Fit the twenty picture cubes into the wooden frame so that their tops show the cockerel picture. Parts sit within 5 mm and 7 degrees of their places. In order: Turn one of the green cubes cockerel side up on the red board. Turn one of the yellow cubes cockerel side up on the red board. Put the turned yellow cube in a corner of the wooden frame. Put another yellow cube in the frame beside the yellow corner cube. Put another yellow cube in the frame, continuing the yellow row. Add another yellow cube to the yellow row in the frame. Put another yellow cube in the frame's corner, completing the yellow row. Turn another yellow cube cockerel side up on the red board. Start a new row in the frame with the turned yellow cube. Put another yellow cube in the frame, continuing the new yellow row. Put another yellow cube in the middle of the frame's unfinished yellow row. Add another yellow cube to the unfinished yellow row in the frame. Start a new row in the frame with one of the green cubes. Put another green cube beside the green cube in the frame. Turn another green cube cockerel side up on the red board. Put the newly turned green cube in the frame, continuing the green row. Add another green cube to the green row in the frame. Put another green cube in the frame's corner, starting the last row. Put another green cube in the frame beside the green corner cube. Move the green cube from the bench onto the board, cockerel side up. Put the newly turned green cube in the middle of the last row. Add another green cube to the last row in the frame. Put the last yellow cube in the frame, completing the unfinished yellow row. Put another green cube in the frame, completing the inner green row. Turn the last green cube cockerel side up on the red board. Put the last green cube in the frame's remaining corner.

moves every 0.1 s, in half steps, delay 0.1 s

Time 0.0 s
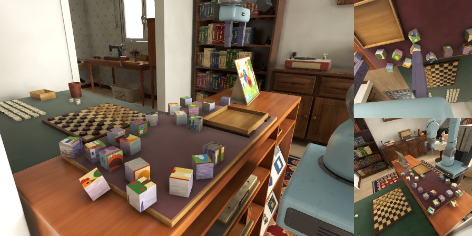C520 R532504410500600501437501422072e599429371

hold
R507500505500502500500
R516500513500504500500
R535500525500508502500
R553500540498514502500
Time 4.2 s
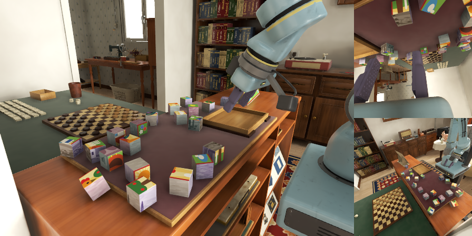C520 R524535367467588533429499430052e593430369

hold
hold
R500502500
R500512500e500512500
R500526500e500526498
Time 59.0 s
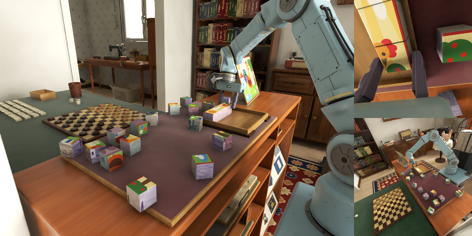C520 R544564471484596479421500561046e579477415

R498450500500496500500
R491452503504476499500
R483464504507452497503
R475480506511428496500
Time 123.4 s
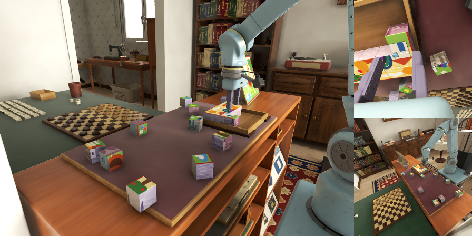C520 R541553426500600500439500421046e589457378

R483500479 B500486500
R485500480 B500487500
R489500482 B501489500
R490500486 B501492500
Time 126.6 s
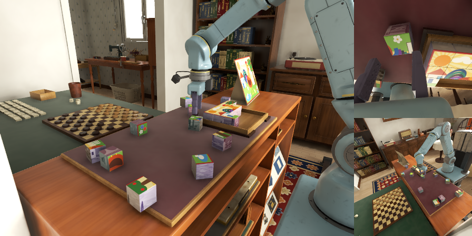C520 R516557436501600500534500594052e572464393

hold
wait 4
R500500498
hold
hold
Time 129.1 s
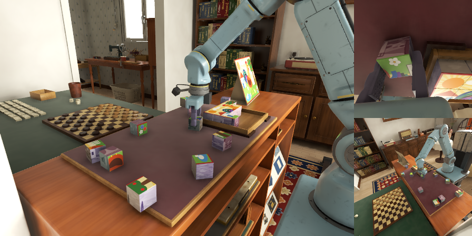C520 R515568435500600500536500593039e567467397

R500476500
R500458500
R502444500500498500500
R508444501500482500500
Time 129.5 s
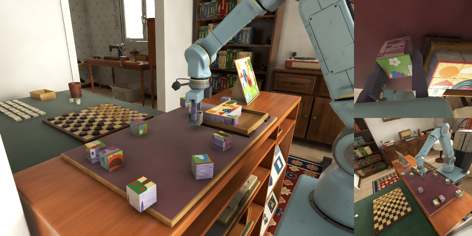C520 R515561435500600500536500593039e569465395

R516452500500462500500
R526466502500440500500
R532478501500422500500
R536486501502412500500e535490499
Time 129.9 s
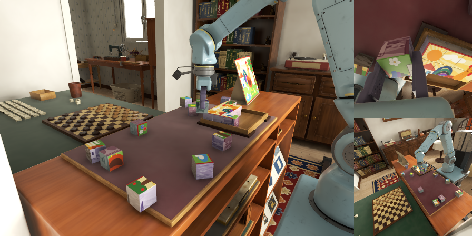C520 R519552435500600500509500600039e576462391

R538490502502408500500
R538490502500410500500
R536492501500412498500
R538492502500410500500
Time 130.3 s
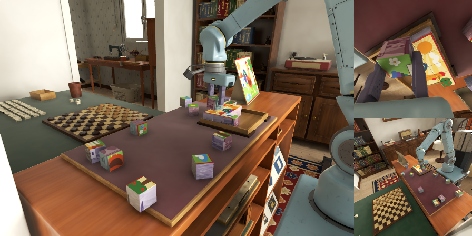C520 R528550436500600500437500578039e583460390

R538494502500412500500
R536498501500412500500
R536500501500412500500
R536502503502412500500
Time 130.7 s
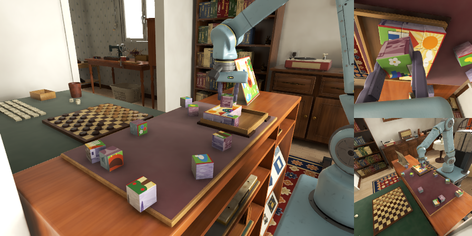C520 R535549436500600500404500530039e588458388

R536502501502412500500
R536504501500412500500
R536504501500412500500
R534506501502422500500
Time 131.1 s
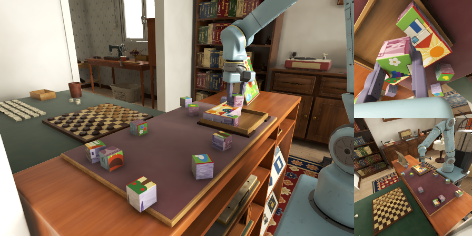C520 R544549437499600499410499456039e592457385

R528512500502436498500
R518518501500454498500
R510518501500474500500
R504510501
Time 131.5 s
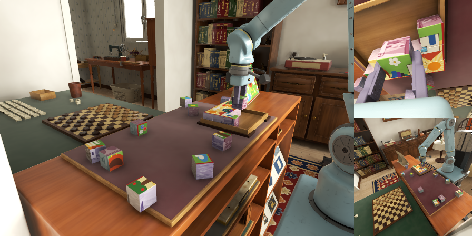C520 R549552437500600500435500424039e594457384

R502504500500498500500
hold
R500500500
hold
R500502500
R500506500
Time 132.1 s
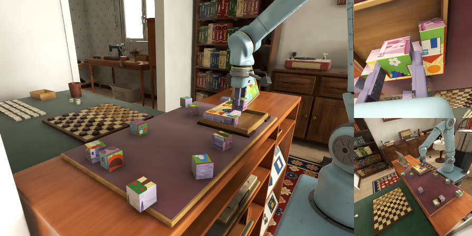C520 R550553437500600500439500421039e594457385

R500514500
R500526500
R500536500e500508526
R500540500
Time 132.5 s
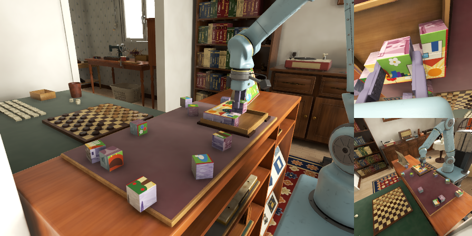C520 R550557437500600500439500421039e593457387

R500538502
R496530501
R496520501
R498512502
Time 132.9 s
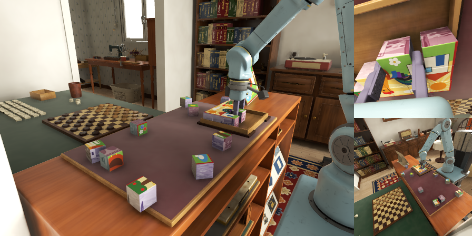C520 R550565437500600500439500421039e592459393

R500506502500498500510
R500500500500498500507
hold
R500500500
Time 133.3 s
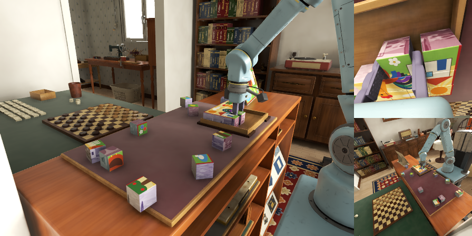C520 R549566437500600500439500421041e592460395

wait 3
R498496498
R498488498
R498480500
R500464500
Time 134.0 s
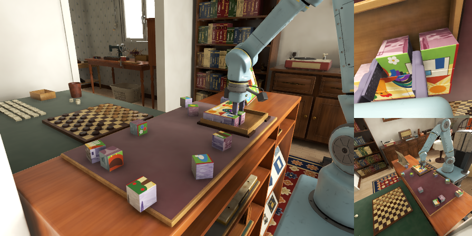C520 R549565437500600500439500421046e592460394

R496450497
R475450478503502505500
R448460456505502507500
R425472434507500509500
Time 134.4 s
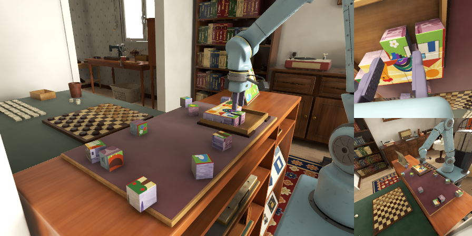C520 R547556435499600501439500421046e594457386

R409484422508502511503
R404490415510502512500
R403490417510502512500
R403490417508502513500
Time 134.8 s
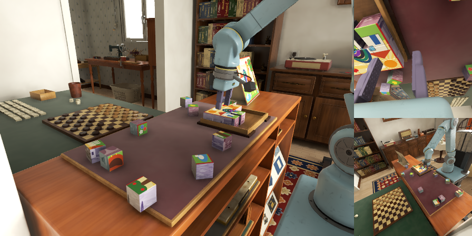C520 R528551419491599508438501422049e591456379

R402492415508500513500
R403496417510500512500
R403502417510502512500
R403508419508502513500
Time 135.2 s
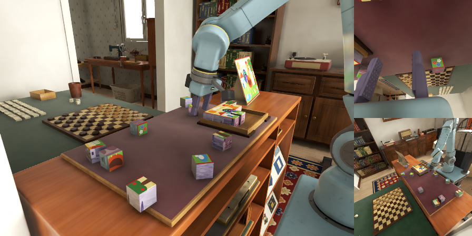C520 R507550400482597515437501422049e584457378

R403512419508502513503e428520509
R403516417508502511500
R403516417510502512500
R403516417510502514500
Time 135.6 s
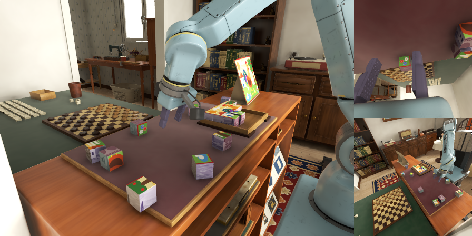C520 R485552382474594522436500423052e568462379

R409518422510502514500
R425522434509502509500
R441524449505502507500
R466520473503500507500
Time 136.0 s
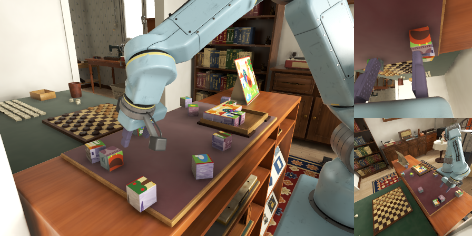C520 R466556365467590529435501424052e550469372

R485516490
R496508497
hold
hold
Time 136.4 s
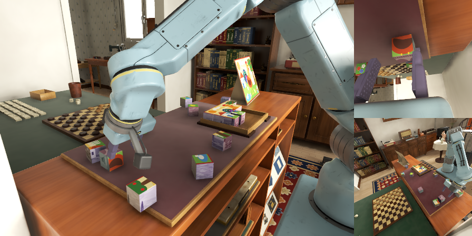C520 R461560361464588530435500424052e545473369

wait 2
R497504504
R493508507
R486514512
R479516517
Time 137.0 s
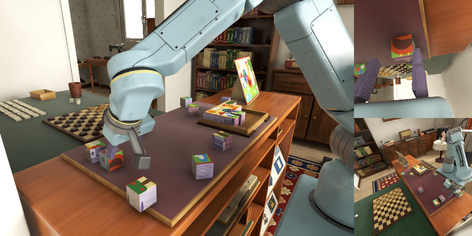C520 R460560362464588530435500424052e544473370

R474518522e475522517
R474518522
R480514515
R489508508500500500480
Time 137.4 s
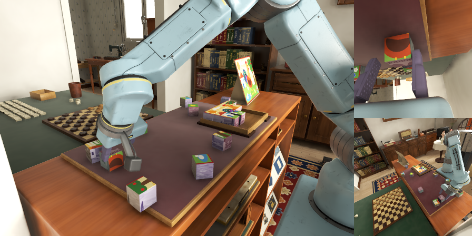C520 R456564366464588530435500424052e540477373

R497504506
R499502504
R502500502
hold
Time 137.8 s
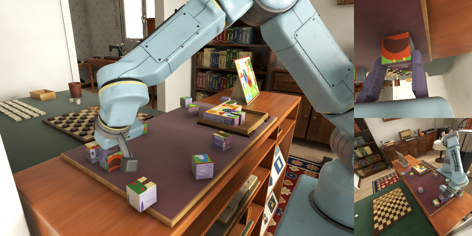C520 R454565367464588530435500424039e538478373

hold
hold
R500500500500500500490
hold
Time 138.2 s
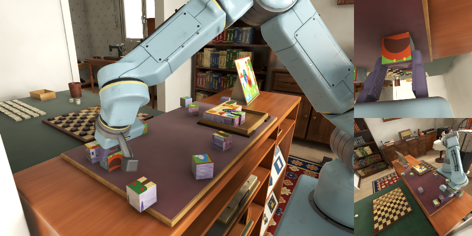C520 R454565368464588530435500424039e539478373

hold
R500490500
R500478500
R500458500
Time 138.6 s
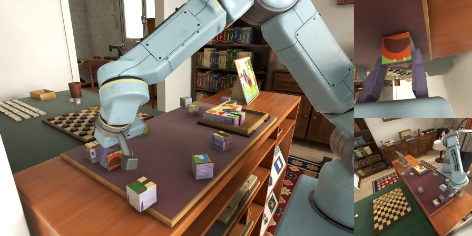C520 R454565368464588530435500424039e539478373

R498442500
R500440498
R504446501498498498500
R528466516490482484500
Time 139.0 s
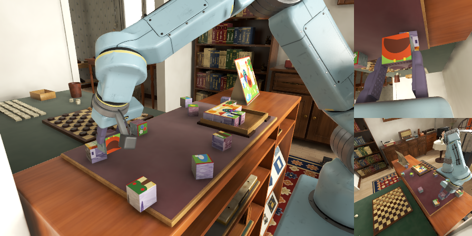C520 R454552367464588530435500424039e543474373

R552482532482466471500
R563492540477458466500
R567496538479454463500e525504578
R568498543482454457500e513512573
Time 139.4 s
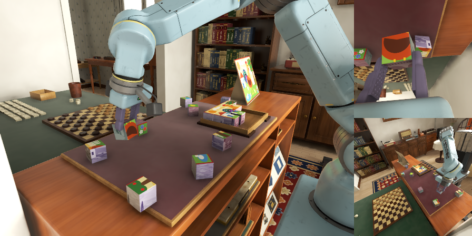C520 R465548374479597511456501410039e550472383

R572498545484454455500e508514556
R579500550489448450500
R586504557494444447500
R590506560498442443500
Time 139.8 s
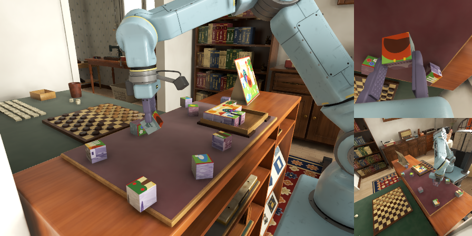C520 R481548385512599500493501400039e553474396

R597510569507438438500
R598518573516436436500
R598520577524434437500
R595522579531436442500
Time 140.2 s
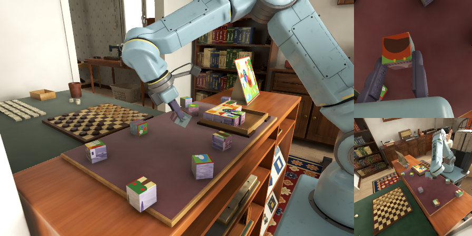C520 R502551400550584522538501408039e551475397

R590524576536438449500e499494482
R573526566535446457500
R549530548526460472500
R530532529519474483500
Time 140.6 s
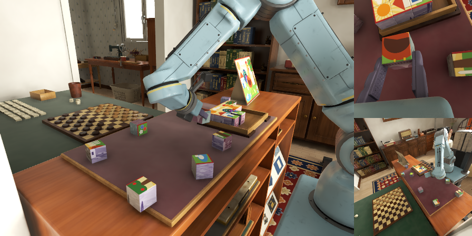C520 R519556415558554561573500431039e550474393

R514528514
R504518503502496498500
hold
hold
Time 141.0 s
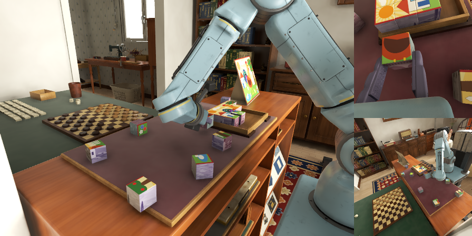C520 R522561417555547569578500438039e548476393

hold
R500506500
R500514498
R500522498
R501524496
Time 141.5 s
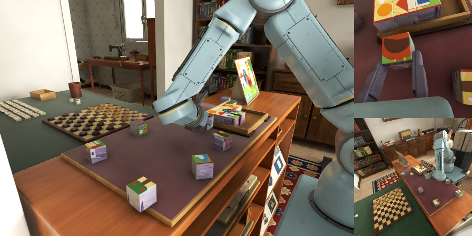C520 R522563417555547569578500438039e547477394

R500518498
R500510500500500500513
hold
R500502500
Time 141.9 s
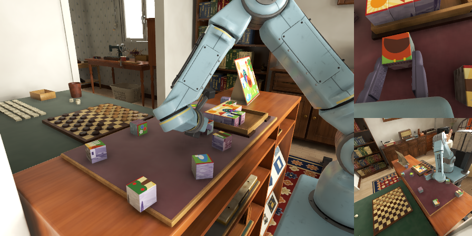C520 R522566417555547569578500438039e544479395

hold
hold
hold
R502500498
R502496498
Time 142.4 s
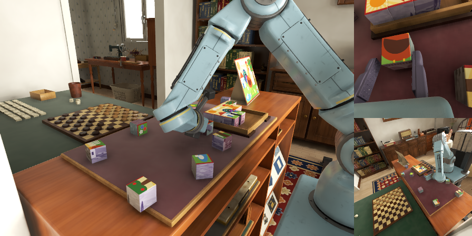C520 R522567417555547569578500438052e544479395

R502490498
R502482498
R500466500
R500452500500504500500e528476490
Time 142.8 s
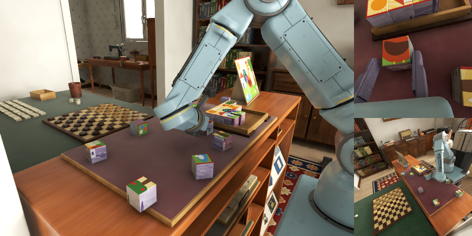C520 R523564417555547569578500438052e546478394

R502452500495518503500
R502462500491534509500
R500476500488556514500
R500490498487572520500
